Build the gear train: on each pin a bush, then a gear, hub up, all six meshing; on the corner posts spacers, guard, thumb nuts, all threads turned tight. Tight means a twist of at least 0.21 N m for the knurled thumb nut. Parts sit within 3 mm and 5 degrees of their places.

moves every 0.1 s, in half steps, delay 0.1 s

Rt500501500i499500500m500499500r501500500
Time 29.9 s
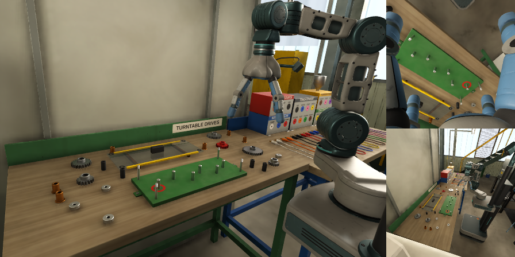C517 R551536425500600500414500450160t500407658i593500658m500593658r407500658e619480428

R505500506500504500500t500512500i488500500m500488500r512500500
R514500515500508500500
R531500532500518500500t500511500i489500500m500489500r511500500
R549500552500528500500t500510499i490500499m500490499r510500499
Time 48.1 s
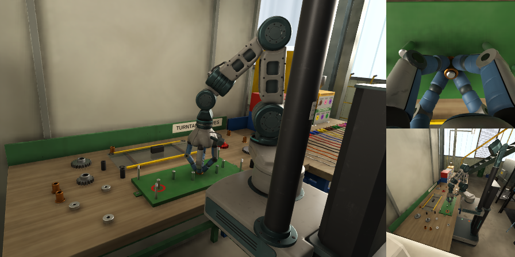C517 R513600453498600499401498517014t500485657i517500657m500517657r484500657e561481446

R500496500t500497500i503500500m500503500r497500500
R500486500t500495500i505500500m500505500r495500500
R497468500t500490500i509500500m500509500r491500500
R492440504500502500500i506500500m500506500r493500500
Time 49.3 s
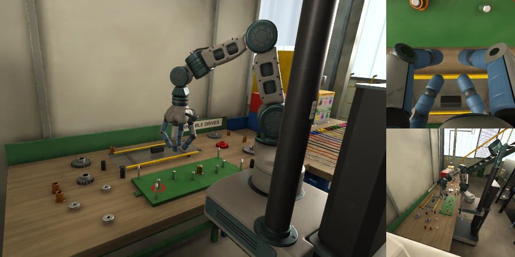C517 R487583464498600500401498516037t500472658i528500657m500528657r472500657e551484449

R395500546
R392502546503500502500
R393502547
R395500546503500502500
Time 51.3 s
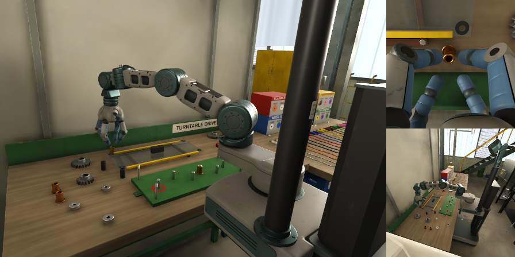C517 R416594495496600505401495516037t500472658i528500657m500528658r471500657e483523461

R502528504i496500500m500495500r504500500
R502540504503502500500i496500500m500497500r504500500e500520503
R502540501t500504498i495500498m500495498r505500498e502518501
R500532500t500501500i498500500m500499500r502500500
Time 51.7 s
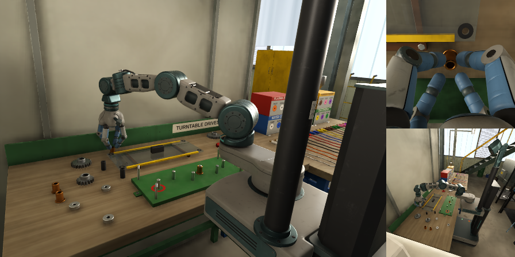C517 R416600496496600506402495517026t500478658i524500657m500523657r476500657e483525461

R502518501
R500510500t500498501r500500501
Rt500499500
hold
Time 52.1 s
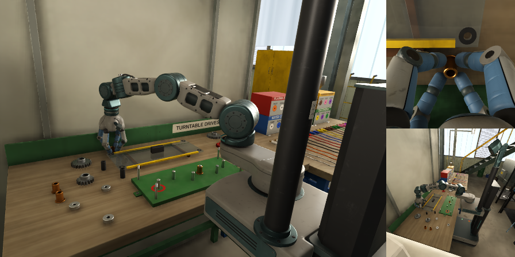C517 R416604496496600506402495517025t500478658i522500657m500522657r478500657e483527461

Rt500505500i496500500m500495500r505500500
hold
Rt500505500i496500500m500495500r505500500
Rt500506500i496500500m500495500r505500500
Rt500501499i495500500m500500499r505500500
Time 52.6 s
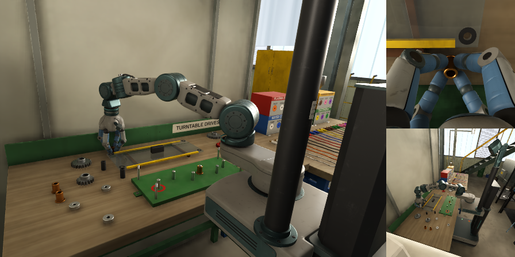C517 R416604496496600506402495517018t500482658i519500657m500519658r482500657e483527461

Rt500503499i497500499m500496498r503500499
Rt500507496i491500495m500488494r509500495
Rt500512494i485500491m500482491r516500491
Rt500513493i482500490m500480490r518500490
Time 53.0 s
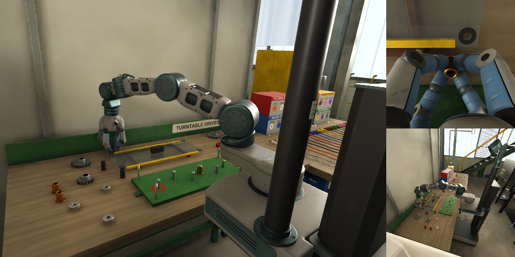C517 R416604496496600506402495517015t500483658i518500657m500518658r484500658e483527461

hold
Ri483500491
hold
hold
R500484500
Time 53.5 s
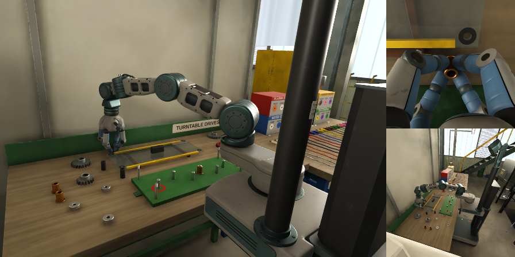C517 R416604496496600506402495517014t500484657i517500657m500517657r484500657e483527461

R500466500
R504438498
R512418494
R536418476
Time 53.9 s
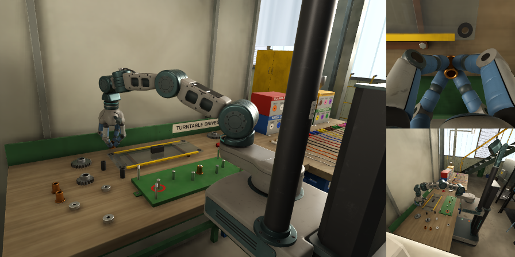C517 R416595496496600506402495517014t500484657i517500657m500517657r484500657e484524461

R562432460
R586458448
R595480442
R597494439e600440482
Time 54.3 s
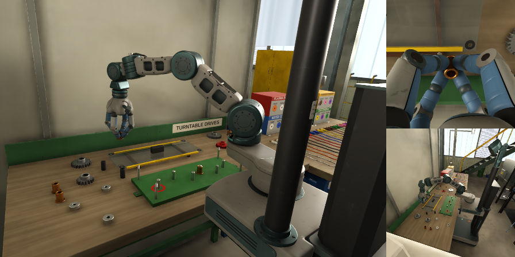C517 R430583487495600507402494517014t500484657i517500657m500517657r484500657e497508458

R597498439
R600500438
R598500437
R597498439
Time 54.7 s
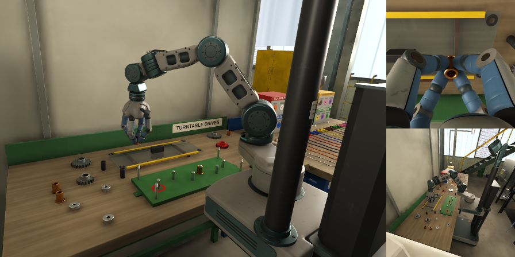C517 R450583475495600507402494517014t500484657i517500657m500517657r484500657e517496454

R597498439
R597498439
R595498437
R594498439
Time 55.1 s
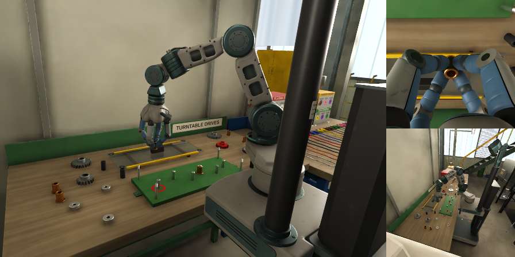C517 R470582462495600507402494517014t500484657i517500657m500517657r484500657e536487449

R596500440
R597500439
R595498437
R590498441
